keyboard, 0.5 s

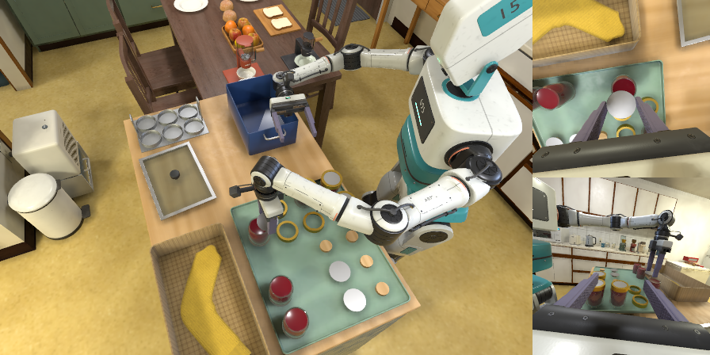R 114 885 799, 21 8 -97, -98 0 -21, 104. L 7 937 496, 2 100 1, -35 0 94, 66. Base. Camera 1068, 0 82 57, 100 0 0

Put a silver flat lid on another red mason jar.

L> a21 r6 w2 q7 x6
